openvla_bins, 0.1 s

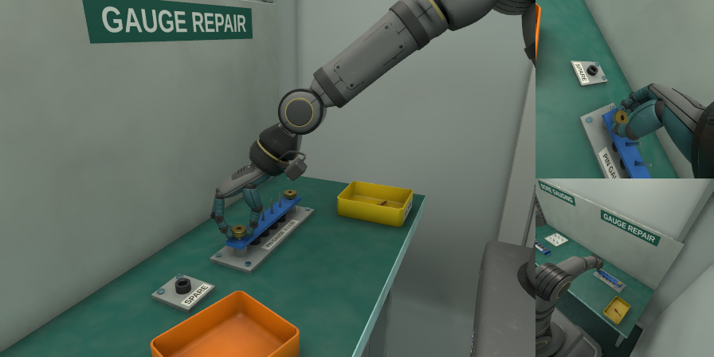R -46 83 613, 5 94 35, -99 1 10, 19, tips 12 23 104, 20 54 105, 5 55 105. Base. Camera 1142, -3 -94 -35

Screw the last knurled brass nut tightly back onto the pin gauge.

128 128 128 128 155 137 9 129 132 126 128 126 127 128 126 127 128 128 128
